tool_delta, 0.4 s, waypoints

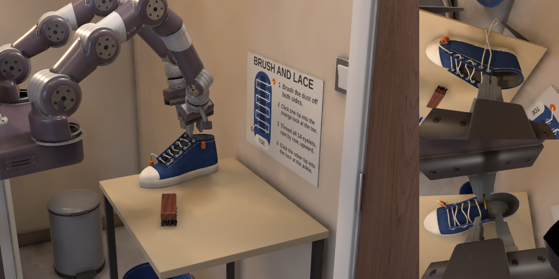R -53 613 1754, -9 82 56, 86 -22 46, 26. L -84 616 1808, 15 98 -11, 87 -8 49, 2. Base. Camera 782, 0 35 94, 100 1 0

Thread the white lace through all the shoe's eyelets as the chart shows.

R465497507503515512500 L487499509499518499498 B500500500
